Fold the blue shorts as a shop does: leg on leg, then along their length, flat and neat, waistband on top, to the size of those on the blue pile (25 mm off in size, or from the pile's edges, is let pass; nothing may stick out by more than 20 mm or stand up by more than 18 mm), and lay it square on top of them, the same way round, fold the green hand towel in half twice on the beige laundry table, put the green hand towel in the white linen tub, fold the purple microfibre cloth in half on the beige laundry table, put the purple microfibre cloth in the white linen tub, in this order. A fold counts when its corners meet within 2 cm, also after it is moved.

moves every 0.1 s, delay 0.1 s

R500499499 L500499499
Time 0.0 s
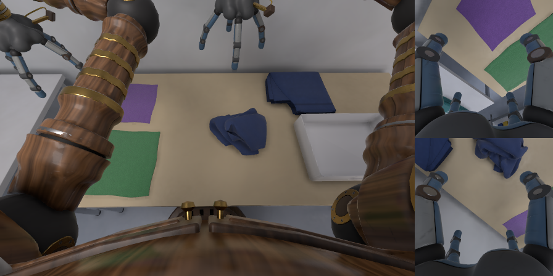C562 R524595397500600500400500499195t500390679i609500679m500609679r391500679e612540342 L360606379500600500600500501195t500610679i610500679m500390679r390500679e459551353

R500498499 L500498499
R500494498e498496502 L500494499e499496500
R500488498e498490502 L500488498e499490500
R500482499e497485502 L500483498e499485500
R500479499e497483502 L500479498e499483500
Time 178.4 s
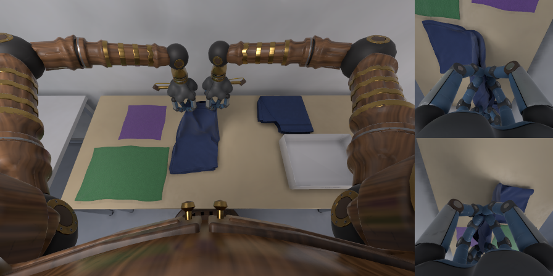C562 R512664381500600500434500425008t500485674i509496671m500513673r487499672e608573345 L475664379500600501424499565008t500514673i511501673m500486673r490505672e382566340

R504490463 L504491463
R504493463 L504493463
R504494463 L504494463
R504497463e507499496 L504498462e497500499
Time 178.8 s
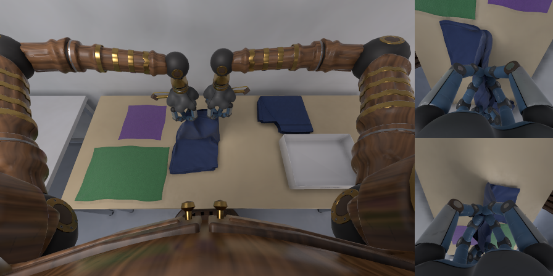C562 R514660366500600500434500425008t500485674i509496671m500513673r487499672e613571343 L476661363500600501424500565008t500514673i511501673m500486673r490505672e379564339

R504500463 L504501462e498501499
R503503462 L504503463e500504500
R503506462 L504506462e500508500
R504508464 L503508463e501510500
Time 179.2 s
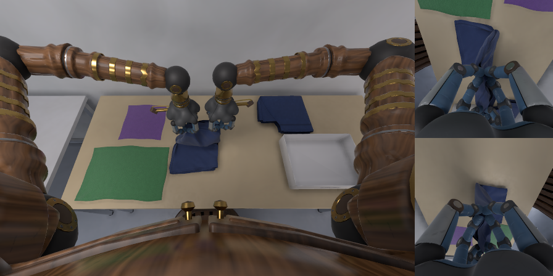C562 R515661349500600500434500425008t500485674i509496671m500513673r487499672e617571341 L478661347500600500424500565008t500514673i511501673m500486673r490505672e377564338

R504509465 L503509465e503510501
R503511467 L504512467e504512502
R503513468 L504513468
R503517470 L503517470
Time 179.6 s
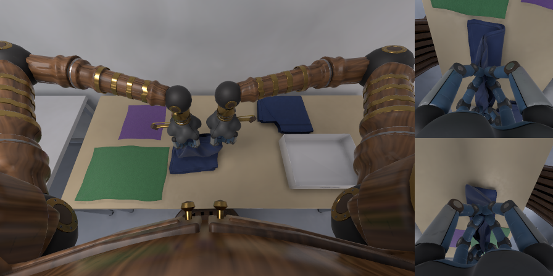C562 R516666335500600500434500425008t500485674i509496671m500513673r487499672e618576340 L479667332500600500424500565008t500514673i511501673m500486673r490505672e379569338

R503520472 L503520471
R502522473 L503522474
R502523476 L502523476
R502523478 L502523478
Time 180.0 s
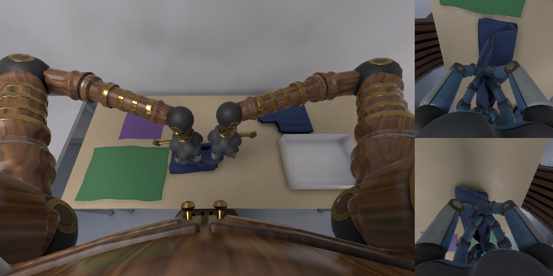C562 R517675323500600499434499425008t500485674i509496671m500513673r487499672e618583338 L480676320500600500424500565008t500514673i511501673m500486673r490505672e381578339

R502522480 L502523480
R502523482 L501523482
R501524484 L501523484
R501523486 L501523486
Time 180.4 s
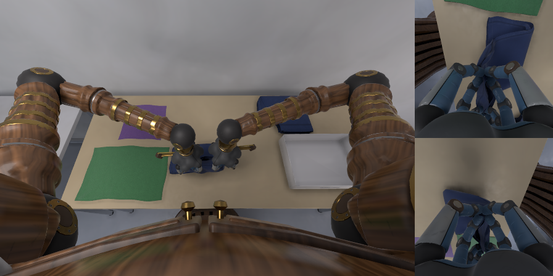C562 R518686315500600499434499425008t500485674i509496671m500513673r487499672e617592337 L481687312500600500424500565008t500514673i511501673m500486673r490505672e384588338

R501522488 L501523488
R501522490 L501522490
R501521491 L501521491
R500519493 L500519493
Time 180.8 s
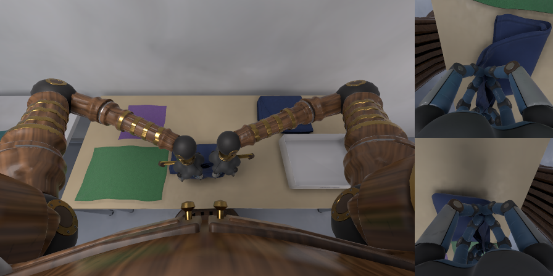C562 R518696310500600499434499425008t500485674i509496671m500513673r487499672e616599334 L481697308500600500424500565008t500514673i511501673m500486673r490505672e386596337

R500518494 L500518494
R500517495 L500517495
R501515496 L500515496
R500509498 L500509497
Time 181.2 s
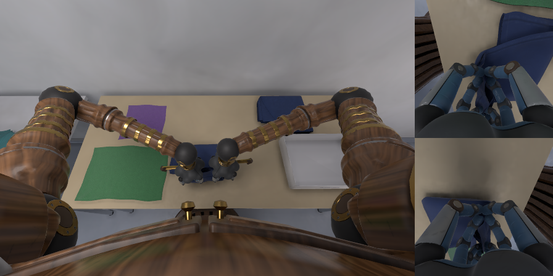C562 R518705308500600499434499425008t500485674i509496671m500513673r487499672e615604333 L481705305500600500424500565008t500514673i511501673m500486673r490505672e387602335

hold
hold
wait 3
R500500499 L500500500
hold
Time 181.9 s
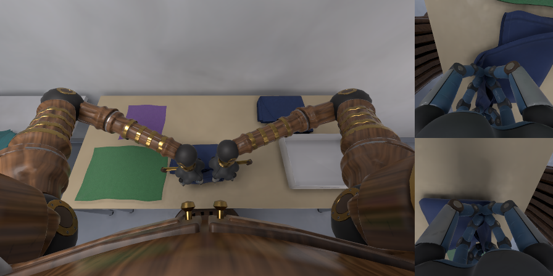C562 R518706308500600499434499425008t500485674i509496671m500513673r487499672e614605332 L481707305500600500424500565008t500514673i511501673m500486673r490505672e388603335

hold
hold
R500491502 L499491502
R499482505 L499482505
R499477508 L499477508
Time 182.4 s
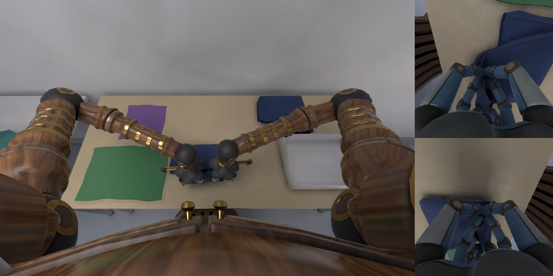C562 R518705309500600499434499425008t500485674i509496671m500513673r487499672e615605333 L481706306500600500424500565008t500514673i511501673m500486673r490505672e387602335

R499475511 L499475510e496478507
R498473514 L498473513
R498472516 L499472516
R498472519501500500500 L498471519501500500500
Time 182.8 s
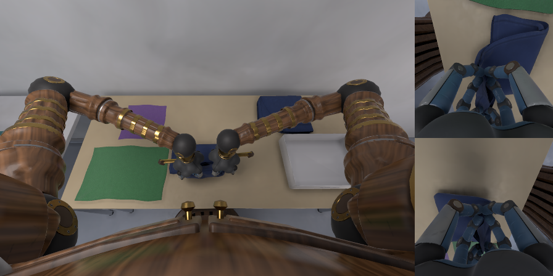C562 R518694314500600499434499425008t500485674i509496671m500513673r487499672e616597335 L480695311500600500424500565008t500514673i511501673m500486673r490505672e385593338

R498472522503500500500 L497471522502500500500
R497472525504500500500 L497472526504500500500
R496473528504500500500 L497473528505500500500
R497474531505500500500 L497474529505500500500
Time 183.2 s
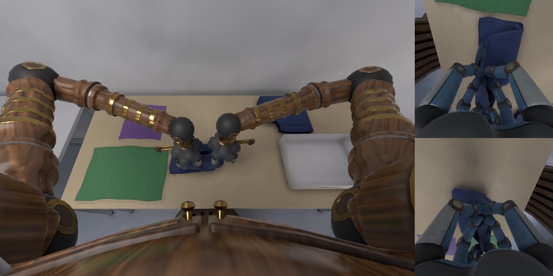C562 R517681324500600503434502425008t500485674i509496671m500513673r487499672e617588338 L480682321500600503424498565008t500514673i511501673m500486673r490505672e382582339

R497475532505500500500e499475506 L497475531505500500500
R497476532505500500500 L496476532505500500500
R497477531505500500500 L496477532504500500500
R497480532505500500500 L497479532504500501500
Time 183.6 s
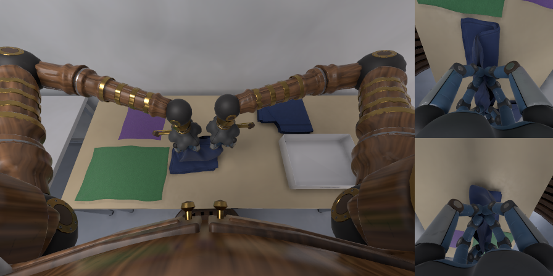C562 R516671338500600510434507425008t500485674i509496671m500513673r487499672e617578340 L478671336500599510424493565008t500514673i511501673m500486673r490505672e379572339

R497482532504500500500 L497481532505500501500e499480501
R497485531504500500500 L497485531505500500500e497485499
R497488530505500500500 L497488530505500500500e498488499
R496491528506500500500 L497491528506500500500
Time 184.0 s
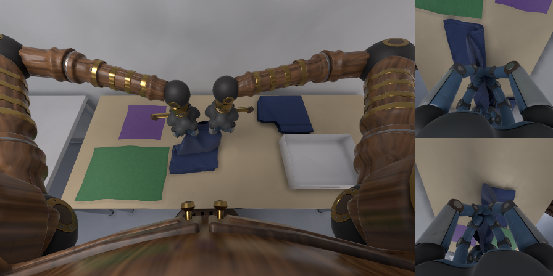C562 R515663353500599515434512426008t500485674i509496671m500513673r487499672e616571341 L477663350500599516425489565008t500514673i511501673m500486673r490505672e378563338

R497493525506500500500 L497493525506500500500
R498495522505500501500 L497495522505500500500
R498496519504500501500 L498496519504500500500
R499497510503500500500 L499497510503500500500
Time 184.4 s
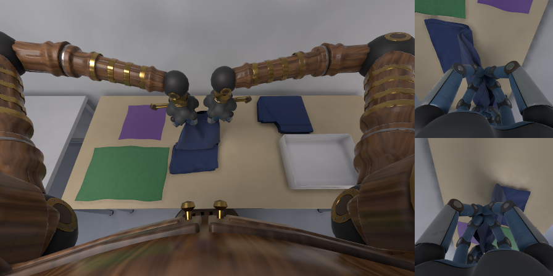C562 R514660365500597523434517427008t500485674i509496671m500513673r487499672e615569342 L476660362500597523425484564008t500514673i511501672m500486673r490505672e378561338

L500498502
hold
hold
hold
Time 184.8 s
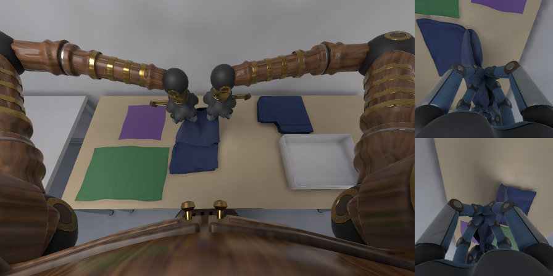C562 R513659368500597525434519427008t500485674i509496671m500513673r487499672e615569342 L476660365500597526425483563008t500514673i511501672m500486673r490505672e377560338

hold
hold
L501500498
hold
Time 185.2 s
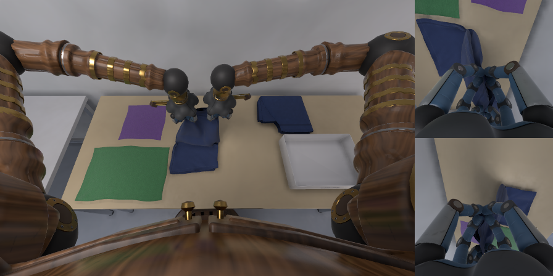C562 R513659368500597525434519427008t500485674i509496671m500513673r487499672e615569342 L476660365500597526425483563008t500514673i511501672m500486673r490505672e377561338

L500499498
hold
hold
hold
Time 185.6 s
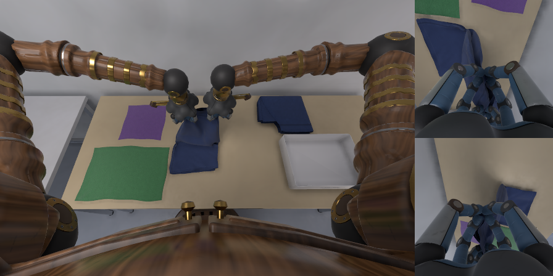C562 R513659368500597525434519427008t500485674i509496671m500513673r487499672e615569342 L476660365500597526425483563008t500514673i511501672m500486673r490505672e378561338

R499499508 L499499508499500500500
R498499518499500500500 L498499518
R498499526497500500500e493497504 L498499526498500500500e502497503
R498500530497500500500e491497505 L497500530497500499500e504498504
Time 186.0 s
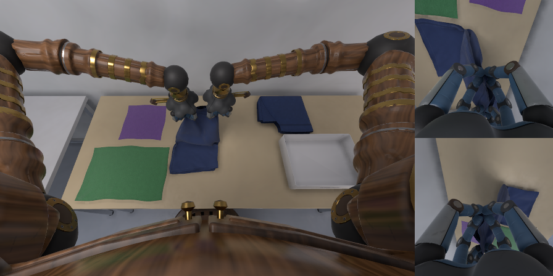C562 R513659372500597525434518427008t500485674i509496671m500513673r487499672e614569343 L476660369499597525425483564008t500514673i511501672m500486673r490505672e378561338

R497500533497500500500e491499505 L497500533497500499500
R496502533496500500500 L497501533497500500500
R497506532496500500500 L497505532496500500500
R497510529497500500500 L497510529496500500500
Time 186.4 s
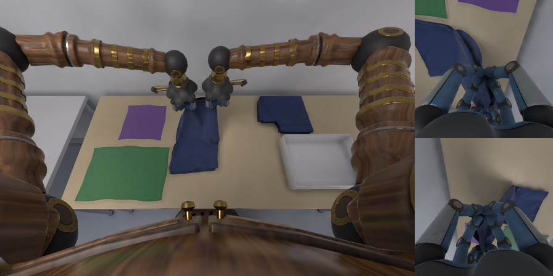C562 R512660387500598518434514426008t500485674i509496671m500513673r487499672e609568345 L475661384500598519425487565008t500514673i511501673m500486673r490505672e380560339

R498511524498500500500 L497511524497499500500
R498510517498500500500 L498509518
R499505508 L499505509500500500500
hold
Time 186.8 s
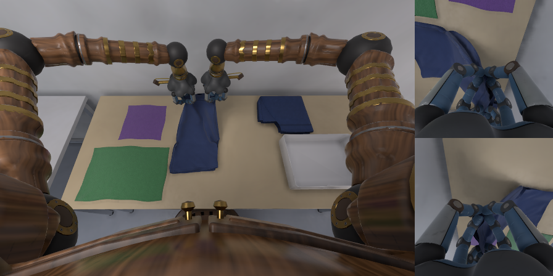C562 R511665397500599513434510425008t500485674i509496671m500513673r487499672e604572347 L474665394500599514424491565008t500514673i511500673m500486673r490505672e384564341

R501498498
hold
hold
hold
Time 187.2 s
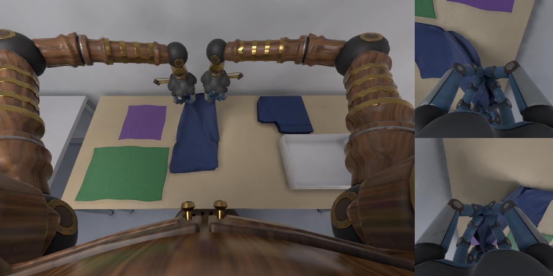C562 R511665398500599513434510425008t500485674i509496671m500513673r487499672e604572347 L474666395500599514425491565008t500514673i511500673m500486673r490505672e384565342

L500499500
R500499499
hold
hold
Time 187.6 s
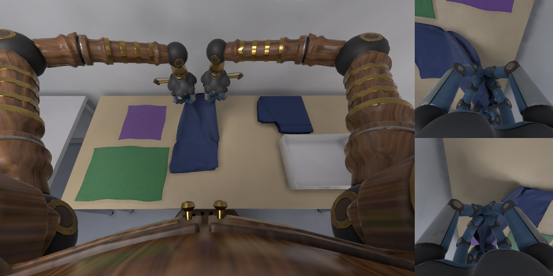C562 R511666398500599513434510426008t500485674i509496671m500513673r487499672e604572347 L474666395500599514424491565008t500514673i511500673m500486673r490505672e384565341

L500499499
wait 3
R500498498 L500498498
R501495492e502496500 L501495492e500496499
R502491486502500500500e505494498 L502491485501500500500e496493500
R502489480e508494497 L502489480502500500500e494493498
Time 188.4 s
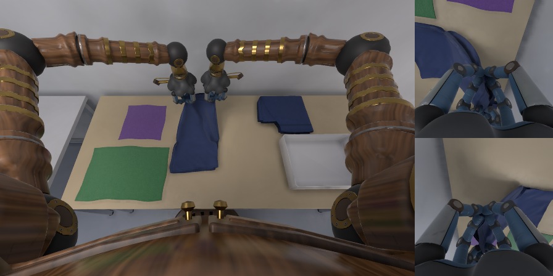C562 R511665397500599513434510426008t500485674i509496671m500513673r487499672e604571347 L474665394500599514424491565008t500514673i511500673m500486673r490505672e384564341

R502488477502500500500e508495497 L502488477503500500500
R502489475503500500500e510495496 L503489475503500500500
R503490473503500500500e509496496 L503490473503500500500
R503492470503500500500e509495496 L503493470503500500500
